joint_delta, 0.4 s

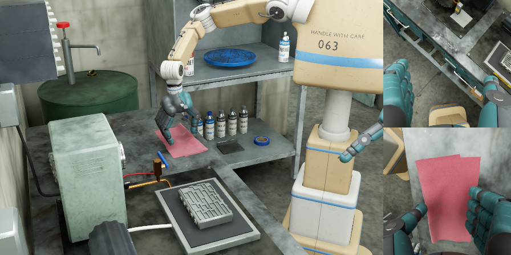R joints -27 75 102 75 -71 48, 241 -577 53, -6 6 -100, 70 -71 -9, 88, tips 0 -58 180, 43 56 184, 14 56 184, -14 56 184, -43 56 184. L joints 27 11 114 20 -103 108, 595 176 248, 53 -21 -82, -6 -98 21, 156, tips 0 97 180, 43 -93 183, 14 -93 183, -14 -93 183, -43 -93 183. Torso joints 677. Camera 1656 127 837, -82 -38 -44, -41 91 -2

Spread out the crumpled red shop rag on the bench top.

R535471557427471574501t500499500i500499500m500499500r500499500l500500500 L500499500499500499500
